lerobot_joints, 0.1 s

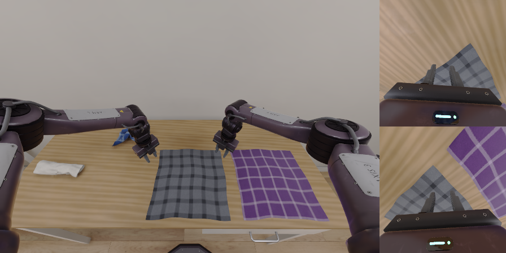R joints 81 27 -101 65 -70 3 -13, 570 -166 900, -2 8 -100, -62 -78 -5, 37. L joints 95 30 -125 79 -56 12 7, 540 196 903, -2 -6 -100, 72 -69 3, 34. Torso joints 820. Base. Head 0 45. Camera 139 0 1533, 70 0 -71, 0 -100 0
{"right_j1.pos": 80.7, "right_j2.pos": 26.6, "right_j3.pos": -101.4, "right_j4.pos": 64.5, "right_j5.pos": -70.0, "right_j6.pos": 3.3, "right_j7.pos": -13.1, "right_grip.pos": 34, "left_j1.pos": 94.7, "left_j2.pos": 30.4, "left_j3.pos": -124.9, "left_j4.pos": 79.5, "left_j5.pos": -56.1, "left_j6.pos": 12.4, "left_j7.pos": 7.2, "left_grip.pos": 31, "t1.pos": 820.4, "forward.pos": 0.0, "left.pos": 0.0, "turn_left.pos": 0.0, "pan.pos": -0.1, "tilt.pos": 45.0}

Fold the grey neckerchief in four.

{"right_j1.pos": 81.5, "right_j2.pos": 21.4, "right_j3.pos": -104.6, "right_j4.pos": 57.9, "right_j5.pos": -69.5, "right_j6.pos": 4.8, "right_j7.pos": -21.3, "right_grip.pos": 32, "left_j1.pos": 93.4, "left_j2.pos": 23.8, "left_j3.pos": -126.4, "left_j4.pos": 71.4, "left_j5.pos": -55.9, "left_j6.pos": 15.1, "left_j7.pos": -1.4, "left_grip.pos": 31, "t1.pos": 820.7, "forward.pos": 0.0, "left.pos": -0.1, "turn_left.pos": 0.0, "pan.pos": 0.0, "tilt.pos": 45.0}
